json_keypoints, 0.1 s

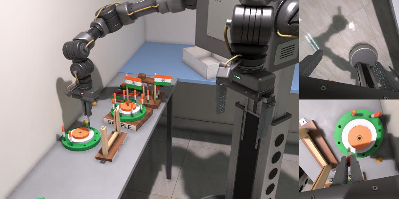R 511 -416 142, 0 0 -100, 47 -88 0, 7. L 495 394 506, 0 0 -100, 0 -100 0, 110. Base. Camera 1019 827 908, -49 -73 -47, -83 56 -2
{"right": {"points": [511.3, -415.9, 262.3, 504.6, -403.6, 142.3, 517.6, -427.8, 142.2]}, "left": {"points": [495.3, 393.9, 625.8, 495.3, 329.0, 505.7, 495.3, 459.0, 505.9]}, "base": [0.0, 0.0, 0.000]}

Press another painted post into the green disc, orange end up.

{"right": {"points": [547.4, -381.4, 249.1, 542.9, -372.4, 129.1, 552.5, -390.4, 129.1]}, "left": {"points": [495.3, 394.0, 625.8, 495.3, 329.0, 505.8, 495.2, 459.0, 505.8]}, "base": [0.2, 0.0, 0.000]}
